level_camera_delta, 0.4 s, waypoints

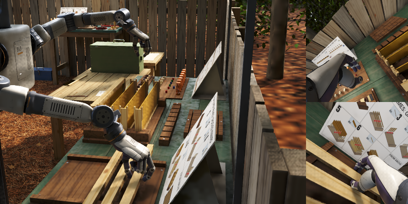R -50 577 1050, 0 100 0, 98 0 -17, 33, tips 15 23 124, 24 71 126, 6 71 125, -10 40 66, -21 39 59. L -62 359 1956, 0 100 1, -98 0 18, 21, tips 15 -29 125, 24 -65 125, 7 -65 125, -10 -40 65, -21 -39 60. Base. Camera 603, 0 30 95, 100 0 0

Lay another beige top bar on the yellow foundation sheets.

R500500500501500500490t500501500i500490500m500491500l500499499 L500501501500500500499t500500500i500500500r500500499l501500499 B501500500
